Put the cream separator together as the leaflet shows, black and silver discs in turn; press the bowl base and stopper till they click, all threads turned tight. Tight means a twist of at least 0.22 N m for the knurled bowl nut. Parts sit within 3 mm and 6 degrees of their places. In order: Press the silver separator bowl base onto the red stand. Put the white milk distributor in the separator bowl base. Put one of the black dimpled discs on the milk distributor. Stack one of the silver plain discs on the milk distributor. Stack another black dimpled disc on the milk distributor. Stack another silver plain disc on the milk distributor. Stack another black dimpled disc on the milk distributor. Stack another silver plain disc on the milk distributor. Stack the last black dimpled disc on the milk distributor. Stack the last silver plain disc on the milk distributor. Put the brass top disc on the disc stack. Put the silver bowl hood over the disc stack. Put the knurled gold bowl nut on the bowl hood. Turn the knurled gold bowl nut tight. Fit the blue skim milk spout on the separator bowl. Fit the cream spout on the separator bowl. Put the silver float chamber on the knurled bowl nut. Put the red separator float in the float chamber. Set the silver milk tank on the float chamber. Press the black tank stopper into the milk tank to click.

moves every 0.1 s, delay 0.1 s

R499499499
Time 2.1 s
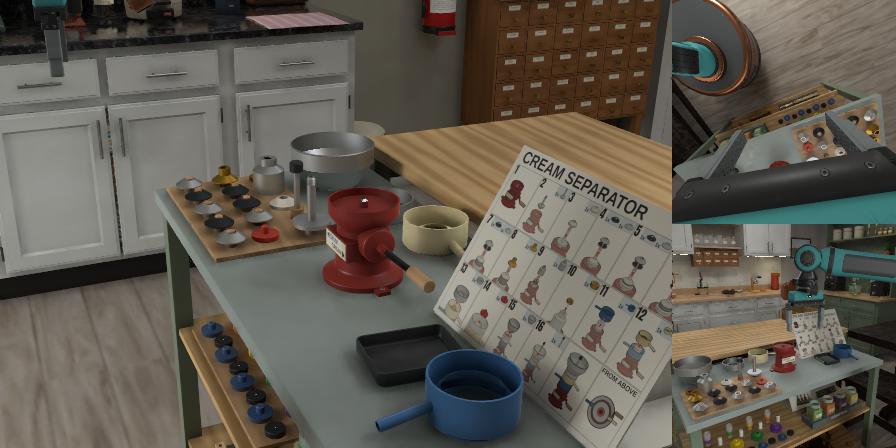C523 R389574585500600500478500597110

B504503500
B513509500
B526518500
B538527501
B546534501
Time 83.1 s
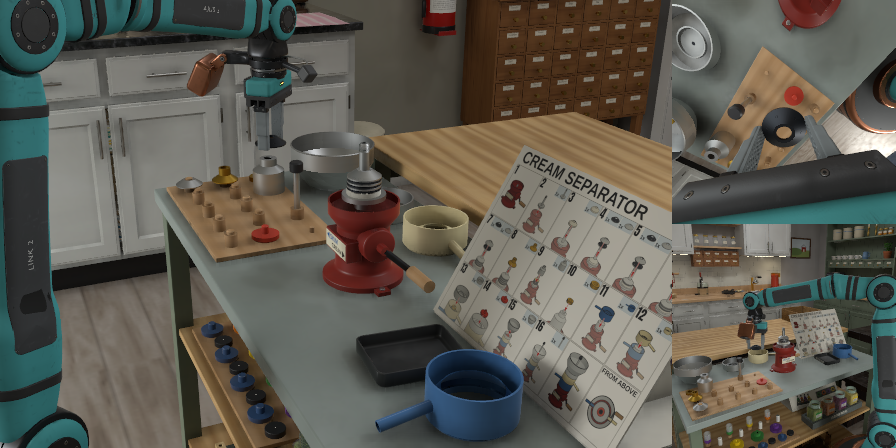C523 R473617620499600500468500405057

R544474455
R544475455
R544477455
R545478455
R545480454
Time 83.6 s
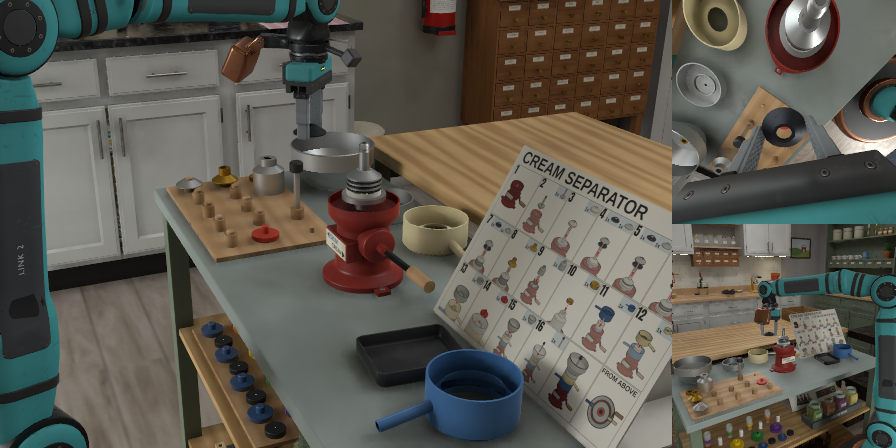C523 R492607601499600500468500405057

R545483454
R541489458
R535496464
R523505476
R512511487
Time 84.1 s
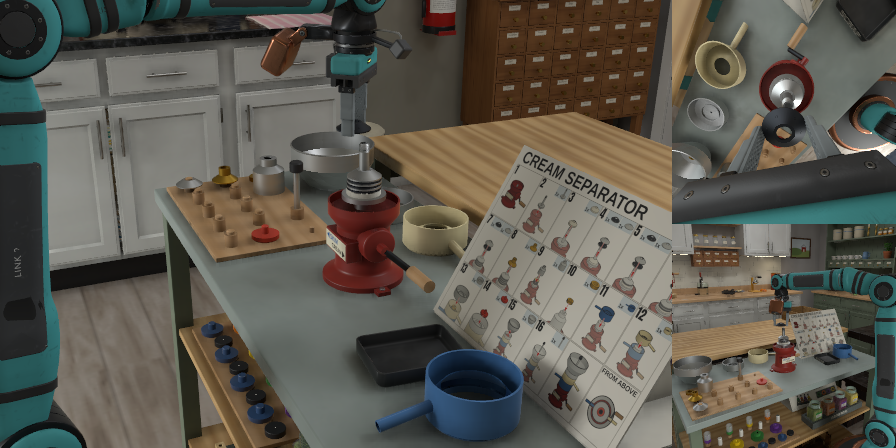C523 R510601582499600500468500405057

R504510495
hold
hold
hold
R499505500
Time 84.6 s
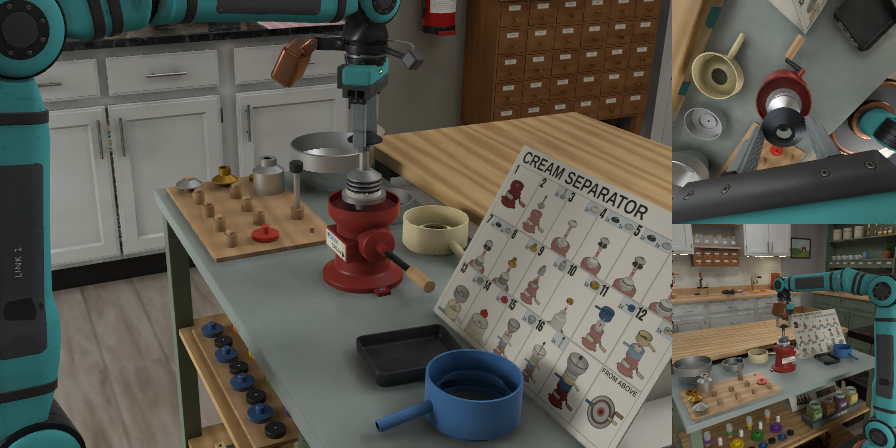C523 R513604579500600500468500405057

R498512500
R498517500
R499518499
R499522499
R500526499
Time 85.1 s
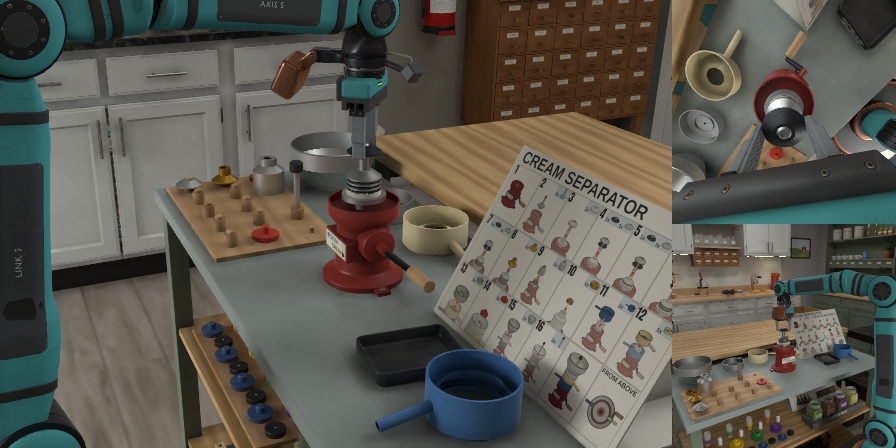C523 R513610579500600500468499405057

R499524499
R499518499
R499509499
hold
hold
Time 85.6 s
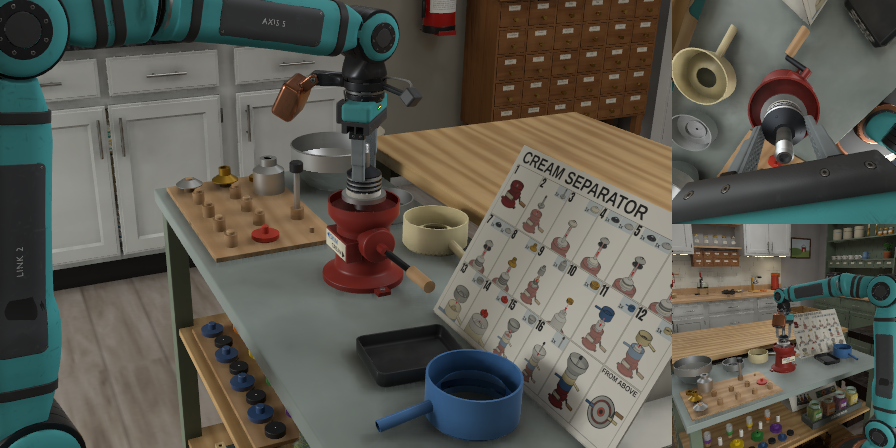C523 R513619579500600500468500405057

hold
R499499499500500500513
hold
hold
hold
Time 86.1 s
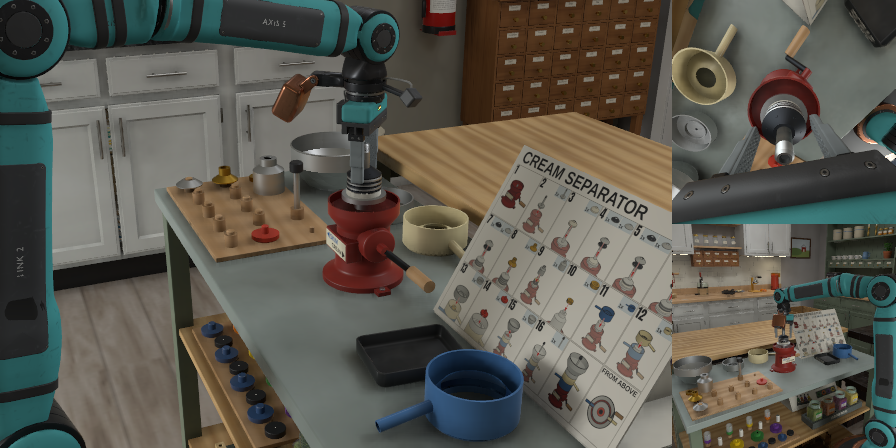C523 R513619579500600499468499405070

R499490499
R498475500
R494458505501499500500
R488446512501498500500
R480445521500496500500
R471451531500495500500
